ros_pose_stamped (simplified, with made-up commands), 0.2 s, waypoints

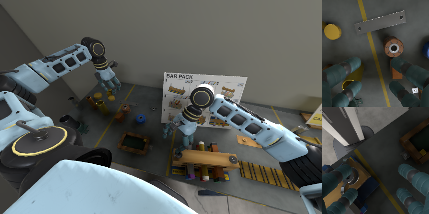R 303 80 151, -42 16 -89, 36 93 0, 59, tips 18 -38 131, 19 37 131, -19 38 131, -19 -33 131. L 401 511 180, 0 0 -100, 1 -100 0, 38, tips 19 27 131, 19 -26 131, -19 -27 131, -19 27 132. Base. Head 29 50. Camera 122 40 580, 56 31 -76, 48 -88 0
right_pose: {position: {x: 0.3035, y: 0.0795, z: 0.1510}, orientation: {x: -0.178, y: -0.956, z: -0.043, w: 0.229}}
right_gripper: {position: 0.0594}
right_thumb: {thumb_x: 0.0184, thumb_y: -0.0381, thumb_z: 0.1308}
right_index: {index_x: 0.0186, index_y: 0.0374, index_z: 0.1311}
right_middle: {middle_x: -0.0186, middle_y: 0.0378, middle_z: 0.1309}
right_ring: {ring_x: -0.0186, ring_y: -0.0330, ring_z: 0.1307}
left_pose: {position: {x: 0.4014, y: 0.5110, z: 0.1803}, orientation: {x: -1.000, y: -0.003, z: -0.002, w: 0.001}}
left_gripper: {position: 0.0377}
left_thumb: {thumb_x: 0.0186, thumb_y: 0.0275, thumb_z: 0.1307}
left_index: {index_x: 0.0186, index_y: -0.0264, index_z: 0.1309}
left_middle: {middle_x: -0.0186, middle_y: -0.0271, middle_z: 0.1312}
left_ring: {ring_x: -0.0186, ring_y: 0.0275, ring_z: 0.1315}
base: {forward: 0.0000, left: 0.0000, turn_left: 0.000}
head: {pan: 0.504, tilt: 0.867}

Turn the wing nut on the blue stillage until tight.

right_pose: {position: {x: 0.2862, y: 0.0601, z: 0.1505}, orientation: {x: -0.149, y: -0.961, z: -0.035, w: 0.231}}
right_gripper: {position: 0.0597}
right_thumb: {thumb_x: 0.0184, thumb_y: -0.0384, thumb_z: 0.1308}
right_index: {index_x: 0.0186, index_y: 0.0376, index_z: 0.1311}
right_middle: {middle_x: -0.0186, middle_y: 0.0382, middle_z: 0.1309}
right_ring: {ring_x: -0.0186, ring_y: -0.0366, ring_z: 0.1317}
left_pose: {position: {x: 0.4011, y: 0.5112, z: 0.1803}, orientation: {x: -1.000, y: -0.003, z: -0.002, w: 0.002}}
left_gripper: {position: 0.0382}
left_thumb: {thumb_x: 0.0187, thumb_y: 0.0277, thumb_z: 0.1307}
left_index: {index_x: 0.0186, index_y: -0.0268, index_z: 0.1310}
left_middle: {middle_x: -0.0186, middle_y: -0.0274, middle_z: 0.1312}
left_ring: {ring_x: -0.0186, ring_y: 0.0274, ring_z: 0.1316}
base: {forward: 0.0000, left: -0.0002, turn_left: 0.000}
